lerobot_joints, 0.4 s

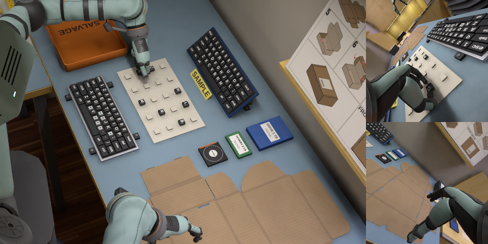R joints 71 96 -38 139 -132 92 -140, 445 -260 202, 0 0 -100, 100 0 0, 81, tips 13 -10 103, 18 89 104, 3 90 105. L joints 41 67 -21 79 134 -95 -45, 522 376 10, 1 0 -100, -18 98 0, 12, tips 14 -22 90, 14 -57 92, 5 -37 62. Torso joints 161. Base. Camera 238 -795 1393, 21 56 -80, 96 -26 7
{"right_j1.pos": 70.7, "right_j2.pos": 96.3, "right_j3.pos": -37.6, "right_j4.pos": 138.6, "right_j5.pos": -131.5, "right_j6.pos": 92.1, "right_j7.pos": -140.4, "right_grip.pos": 100, "right_thumb_x.pos": 12.6, "right_thumb_y.pos": -10.3, "right_thumb_z.pos": 103.3, "right_index_x.pos": 17.8, "right_index_y.pos": 89.0, "right_index_z.pos": 104.3, "right_middle_x.pos": 3.4, "right_middle_y.pos": 89.6, "right_middle_z.pos": 105.3, "left_j1.pos": 40.7, "left_j2.pos": 67.0, "left_j3.pos": -21.0, "left_j4.pos": 78.6, "left_j5.pos": 133.7, "left_j6.pos": -95.3, "left_j7.pos": -44.7, "left_grip.pos": 15, "left_thumb_x.pos": 14.0, "left_thumb_y.pos": -22.0, "left_thumb_z.pos": 90.3, "left_index_x.pos": 14.4, "left_index_y.pos": -56.9, "left_index_z.pos": 92.0, "left_middle_x.pos": 5.3, "left_middle_y.pos": -36.8, "left_middle_z.pos": 61.9, "t1.pos": 160.6, "forward.pos": 0.0, "left.pos": 0.0, "turn_left.pos": 0.0}

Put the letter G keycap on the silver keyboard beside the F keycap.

{"right_j1.pos": 70.7, "right_j2.pos": 96.3, "right_j3.pos": -37.6, "right_j4.pos": 138.6, "right_j5.pos": -131.5, "right_j6.pos": 92.1, "right_j7.pos": -140.4, "right_grip.pos": 100, "right_thumb_x.pos": 12.6, "right_thumb_y.pos": -10.3, "right_thumb_z.pos": 103.3, "right_index_x.pos": 17.8, "right_index_y.pos": 89.0, "right_index_z.pos": 104.3, "right_middle_x.pos": 3.4, "right_middle_y.pos": 89.6, "right_middle_z.pos": 105.3, "left_j1.pos": 40.7, "left_j2.pos": 66.9, "left_j3.pos": -21.0, "left_j4.pos": 78.5, "left_j5.pos": 133.7, "left_j6.pos": -95.3, "left_j7.pos": -44.8, "left_grip.pos": 5, "left_thumb_x.pos": 15.0, "left_thumb_y.pos": -27.0, "left_thumb_z.pos": 90.3, "left_index_x.pos": 15.4, "left_index_y.pos": -50.3, "left_index_z.pos": 92.0, "left_middle_x.pos": 5.3, "left_middle_y.pos": -36.8, "left_middle_z.pos": 61.4, "t1.pos": 160.6, "forward.pos": 0.0, "left.pos": -0.1, "turn_left.pos": 0.0}
